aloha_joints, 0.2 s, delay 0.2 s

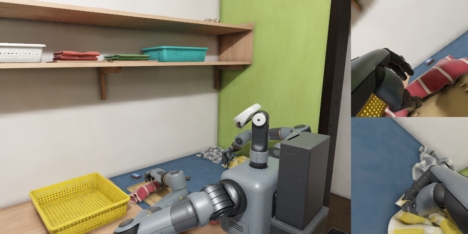R joints 111 115 -125 101 -88 40 -164, 517 -469 23, 0 0 -100, 98 -18 0, 0, tips 16 38 124, 24 52 125, 6 52 126, -13 47 121. L joints 40 66 -58 138 -5 -74 85, 550 107 75, 57 -4 -82, -82 5 -57, 47, tips 17 -15 124, 26 -78 125, 6 -78 124, -15 -78 121. Torso joints 467. Base. Camera -389 834 663, 72 -67 -20, -69 -73 -2
[0.701, 1.151, -1.008, 2.410, -0.083, -1.287, 1.486, 0.49, 0.017, -0.015, 0.124, 0.026, -0.078, 0.125, 0.006, -0.078, 0.124, -0.015, -0.078, 0.121, 1.942, 2.008, -2.181, 1.755, -1.530, 0.700, -2.869, 0.00, 0.016, 0.038, 0.124, 0.024, 0.052, 0.125, 0.006, 0.052, 0.126, -0.013, 0.047, 0.121, 0.467, 0.000, 0.000, 0.000]

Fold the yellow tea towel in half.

[0.701, 1.151, -1.008, 2.410, -0.083, -1.287, 1.486, 0.49, 0.017, -0.015, 0.124, 0.027, -0.078, 0.125, 0.006, -0.078, 0.124, -0.015, -0.078, 0.121, 1.944, 2.022, -2.123, 1.866, -1.623, 0.756, -2.742, 0.00, 0.019, 0.059, 0.117, 0.023, 0.039, 0.120, 0.006, 0.045, 0.122, -0.013, 0.047, 0.120, 0.467, 0.000, 0.000, 0.000]
